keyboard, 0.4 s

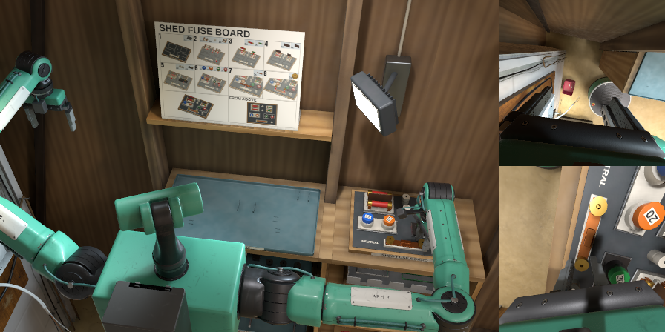R 504 1336 1046, 0 100 0, -26 0 97, 31. L -606 1045 1276, 0 100 0, 99 0 -15, 110. Base. Camera 1387, -1 69 72, 100 2 0

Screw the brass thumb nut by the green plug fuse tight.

R> f1 s1 q49
